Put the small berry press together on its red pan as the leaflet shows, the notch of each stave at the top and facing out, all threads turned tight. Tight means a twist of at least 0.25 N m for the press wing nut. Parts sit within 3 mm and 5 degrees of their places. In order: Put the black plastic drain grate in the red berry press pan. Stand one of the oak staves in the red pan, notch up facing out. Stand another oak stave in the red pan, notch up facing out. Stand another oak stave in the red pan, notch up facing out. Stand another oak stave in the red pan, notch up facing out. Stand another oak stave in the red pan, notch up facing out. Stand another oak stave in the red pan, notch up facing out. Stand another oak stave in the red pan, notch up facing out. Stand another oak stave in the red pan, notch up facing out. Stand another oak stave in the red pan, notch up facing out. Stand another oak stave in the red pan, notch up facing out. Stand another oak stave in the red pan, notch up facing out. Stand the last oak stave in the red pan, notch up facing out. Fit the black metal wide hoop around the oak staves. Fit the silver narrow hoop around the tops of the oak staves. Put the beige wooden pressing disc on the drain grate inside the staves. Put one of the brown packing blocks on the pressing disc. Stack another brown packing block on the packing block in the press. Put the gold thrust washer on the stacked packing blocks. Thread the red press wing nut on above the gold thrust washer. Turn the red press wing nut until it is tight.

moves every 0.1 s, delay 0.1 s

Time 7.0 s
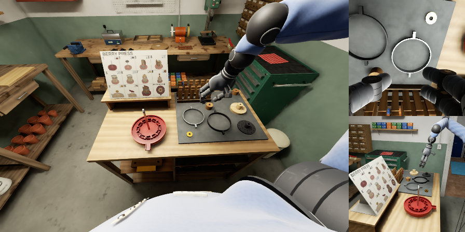C550 R546602366486595528401488489045t500465677i515533678m485533678e658497320 E490550

R534515496505497503500
R539517495503497501500
R541519495502497500500
R543520495502496500500
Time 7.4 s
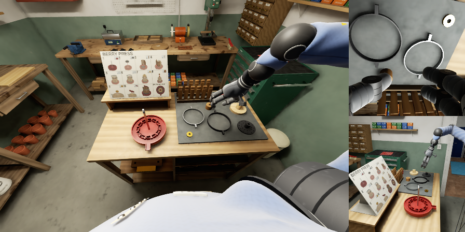C550 R562609365480592532402485484045t500465677i515533678m485533678e676519302 E490550

R544520495501496499500
R546520495501497498500
R547521495501497498500
R549522495501496498500e510560444
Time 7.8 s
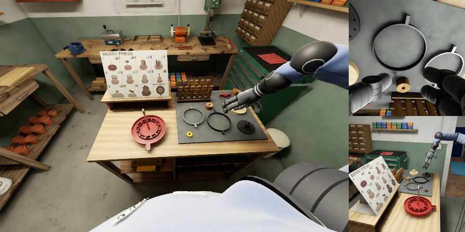C550 R581618363479592533404485478045t500465677i515533678m485533678e687543279 E490550

R553523495501496498500
R558526495501496498500
R551524494498497496500
R537516497496498493500e500508489
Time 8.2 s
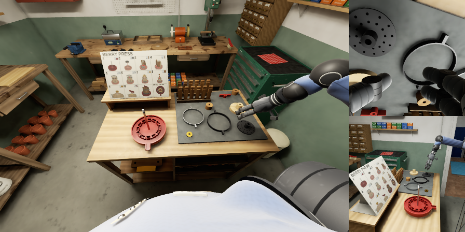C550 R604630361477592532405486472045t500465677i515533678m485533678e689568255 E490550

R529512499494499491500e501494505
R526511499494499491500e502481508
R522512499494499491500e503472511
R517513498493500491500e502470518
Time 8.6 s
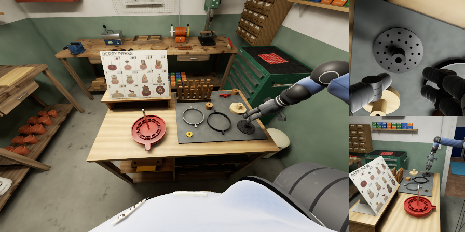C550 R619637360488597522405495470045t500465677i515533678m485533678e690563255 E490550

R510511499494500493500e500476520
R504505500497500496500
R500500499499500498500
R499498498
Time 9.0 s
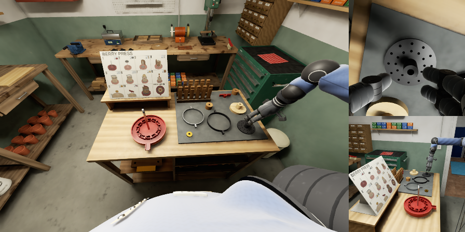C550 R622640360494598517405499470045t500465677i515533678m485533678e690557260 E490550

hold
R499498499
hold
R499498500
hold
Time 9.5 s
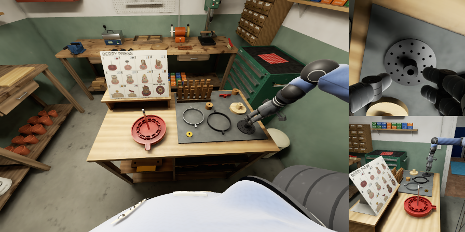C550 R622640360495598516405500470045t500465677i515533678m485533678e690556261 E490550

hold
hold
R496507500
R494516501e500493503
R495520501e500491503
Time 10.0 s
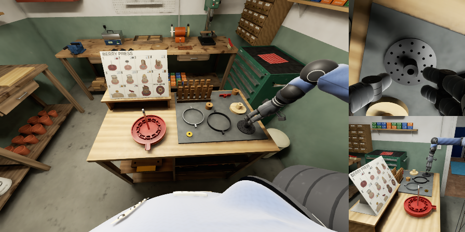C550 R621643361495599516405500470045t500465677i515533678m485533678e690555263 E490550

R496520500e500493502
R498518499
R499514499
R499507499
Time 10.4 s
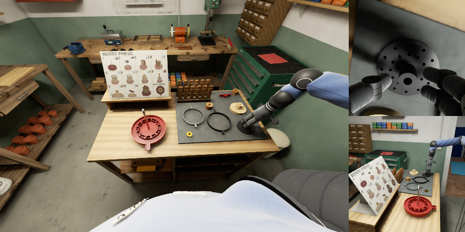C550 R620652361495599516405500470045t500465677i515533678m485533678e690552264 E490550

hold
hold
hold
Rt500508500i500492500m500492500
Rt500512500i500488500m500488500
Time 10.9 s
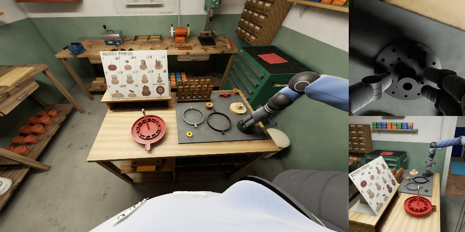C550 R620653361495598516405500470045t500465677i515533678m485533678e690553264 E490550

Rt500512500i500488500m500488500
Rt500512500i500488500m500488500
Rt500502499i500498499m500498499
Rt500504497i500497498m500498498
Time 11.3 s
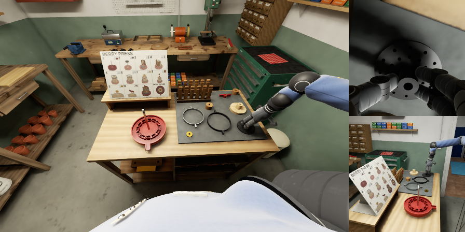C550 R620653361495598517405500470019t500478677i515520679m485520679e690553264 E490550

R499499499t500508496i500495497m500495497
Rt500510496i500493497m500494497
R498491499i500493498m500493498
R497478499t500505498i500495499m500496499
